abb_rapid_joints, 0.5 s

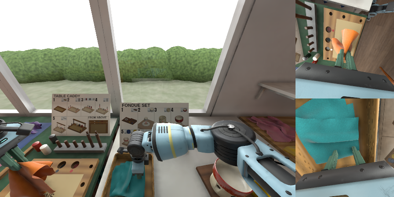R joints 107 4 -106 85 84 -73 -7, 454 40 23, 1 0 -100, 100 0 1, 44. L joints 125 84 -87 123 99 -102 -52, 369 410 244, -1 0 -100, -100 3 1, 9. Torso joints 429. Base. Head 0 29. Camera 193 0 576, 88 0 -48, 0 -100 0
T_ROB_R: MoveAbsJ [107.4,3.9,-106.3,85.1,84.0,-72.9,-6.8], vmax, fine, tool0;
T_ROB_R: g_MoveTo 44.4;
T_ROB_L: MoveAbsJ [125.4,83.9,-86.8,122.8,99.2,-101.8,-51.9], vmax, fine, tool0;
T_ROB_L: g_MoveTo 8.7;
Set_torso [429.1];
Set_base [0.0,0.0,0.0];
Set_head [0.0,28.6];

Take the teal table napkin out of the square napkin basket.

T_ROB_R: MoveAbsJ [106.7,4.1,-106.6,84.9,83.5,-72.5,-7.0], vmax, fine, tool0;
T_ROB_L: MoveAbsJ [125.4,83.8,-86.7,122.8,99.2,-101.8,-51.9], vmax, fine, tool0;
T_ROB_L: g_MoveTo 4.6;
Set_base [0.0,-0.1,0.0];
Set_head [0.1,28.6];
